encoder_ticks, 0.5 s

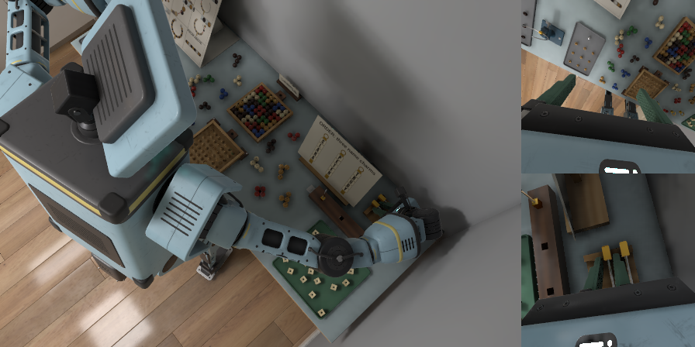R joints 37 61 -17 43 98 -88 -112, 383 -615 25, 17 54 -82, 95 -30 0, 19. L joints 107 47 -79 122 98 -100 75, 382 193 292, 0 0 -100, 0 -100 0, 110. Torso joints 486. Base. Camera -74 -503 1310, 26 20 -94, 53 -85 -3
2471,2742,1859,2535,3168,1045,778,19,3264,2588,1153,3435,3162,909,2906,110,486,0,0,2048

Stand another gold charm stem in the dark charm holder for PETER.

2477,2738,1854,2529,3160,1045,773,0,3264,2588,1153,3436,3163,909,2906,110,486,0,0,2048
